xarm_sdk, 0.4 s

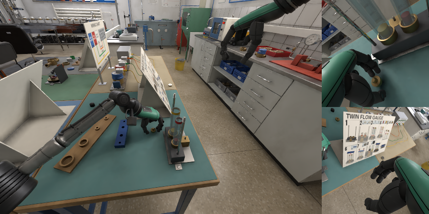R 521 -302 339, -1 0 -100, 86 50 -1, 41, tips 15 19 124, 24 75 125, 6 74 125, -10 40 66, -21 39 59. L 533 -37 19, 1 -4 -100, -24 97 -4, 35, tips 15 -22 124, 24 -72 125, 6 -72 125, -10 -40 66, -21 -39 60. Base. Head -8 29. Camera 157 -13 444, 78 -12 -61, -14 -99 2
right.set_servo_cartesian([520.8, -301.6, 338.7, -179.5, -0.2, 120.1])
right.set_gripper_position(360)
right.move_thumb(14.5, 19.0, 124.3)
right.move_index(24.1, 75.0, 125.1)
right.move_middle(5.7, 74.4, 125.3)
right.move_ring(-9.5, 40.1, 65.6)
right.move_little(-21.1, 39.0, 59.4)
left.set_servo_cartesian([532.8, -37.5, 19.2, -177.7, -0.1, -166.1])
left.set_gripper_position(311)
left.move_thumb(15.3, -21.5, 124.4)
left.move_index(23.8, -71.6, 125.0)
left.move_middle(6.2, -71.7, 125.1)
left.move_ring(-10.2, -40.4, 65.8)
left.move_little(-21.0, -38.8, 59.6)
base.move(0.0, 0.0, 0.0)
head.move(-8.1, 29.1)

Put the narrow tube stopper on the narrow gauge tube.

right.set_gripper_position(362)
right.move_thumb(14.6, 19.1, 124.3)
right.move_index(24.1, 75.6, 125.6)
right.move_ring(-9.6, 40.2, 64.7)
right.move_little(-20.7, 38.2, 58.8)
left.set_servo_cartesian([533.4, -37.7, 15.3, -177.7, -0.1, -166.1])
left.set_gripper_position(310)
left.move_thumb(15.4, -21.1, 124.4)
left.move_index(23.8, -71.0, 125.0)
left.move_little(-20.7, -38.9, 59.7)
